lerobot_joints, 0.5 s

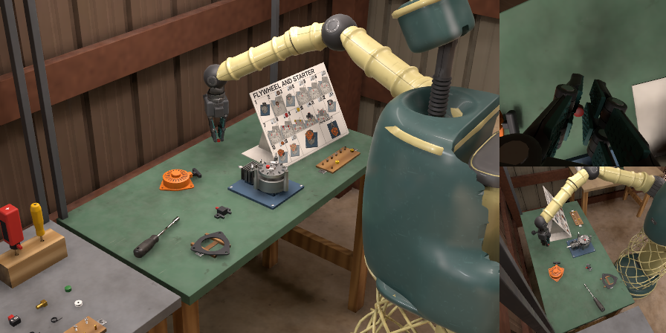R joints 109 20 34 62 -47 -61 60, 962 -250 100, 0 -1 -100, -62 -78 1, 12. Torso joints 707. Base. Camera -510 1472 1279, 53 -69 -50, -79 -61 0
{"j1.pos": 108.8, "j2.pos": 19.7, "j3.pos": 34.5, "j4.pos": 61.9, "j5.pos": -46.6, "j6.pos": -60.6, "j7.pos": 59.9, "grip.pos": 11, "t1.pos": 706.9, "forward.pos": 0.0, "left.pos": 0.0, "turn_left.pos": 0.0}

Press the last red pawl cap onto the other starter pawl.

{"j1.pos": 123.8, "j2.pos": 21.6, "j3.pos": 29.1, "j4.pos": 76.4, "j5.pos": -42.3, "j6.pos": -61.3, "j7.pos": 88.0, "grip.pos": 0, "t1.pos": 706.9, "forward.pos": 0.0, "left.pos": 0.0, "turn_left.pos": 0.0}
